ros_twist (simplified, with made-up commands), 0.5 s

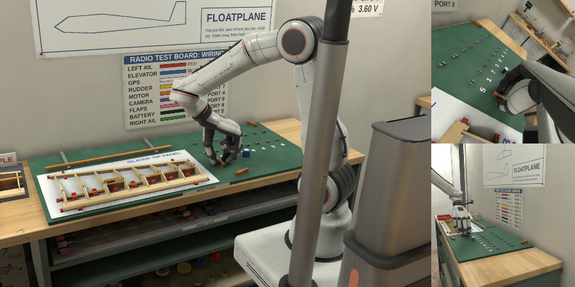R 505 51 34, 0 -3 -100, 1 -100 3, 22, tips 21 45 177, 34 88 178, 9 89 178, -14 57 94, -30 56 84. Camera -654 720 669, 80 -45 -40, -47 -88 4

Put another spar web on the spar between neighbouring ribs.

twist: {linear: {x: 0.000, y: 0.000, z: 0.000}, angular: {x: 0.00, y: 0.00, z: 0.00}}
gripper: {position: 0.000}
thumb: {thumb_x: 0.000, thumb_y: 0.017, thumb_z: 0.000}
index: {index_x: 0.000, index_y: -0.020, index_z: 0.001}
middle: {middle_x: 0.000, middle_y: -0.020, middle_z: 0.000}
ring: {ring_x: 0.000, ring_y: 0.000, ring_z: 0.000}
little: {little_x: 0.000, little_y: 0.000, little_z: 0.000}
